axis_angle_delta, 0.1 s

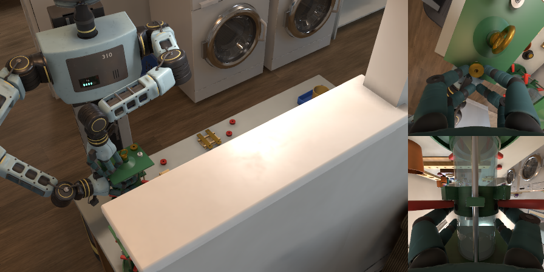R 414 -32 155, -17 95 -27, -99 -17 0, 70, tips 18 -42 131, 19 44 131, -19 39 131, -19 -39 131. L 434 -94 240, 0 0 -100, 77 63 0, 19, tips 19 18 130, 19 -17 130, -19 -7 127, -19 7 127. Base. Camera 1428 -198 1343, -64 29 -71, 42 91 -2

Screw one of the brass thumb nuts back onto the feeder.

right position: 0.0 0.0 0.0; rotation: -0.06 -1.00 -0.07 0.1; gripper: 5.5; thumb: 0.0 1.0 -0.1; index: 0.4 -1.7 -0.1; middle: 0.4 -1.5 -0.2; ring: 0.4 1.3 -0.1
left position: -1.2 -0.4 0.0; rotation: -0.01 0.00 -1.00 36.5; gripper: 0.4; thumb: 0.0 -1.2 -0.5; index: 0.0 1.8 -0.8; middle: 0.0 0.7 -0.3; ring: 0.0 -0.7 -0.3
base: 0.0 0.0 0.0
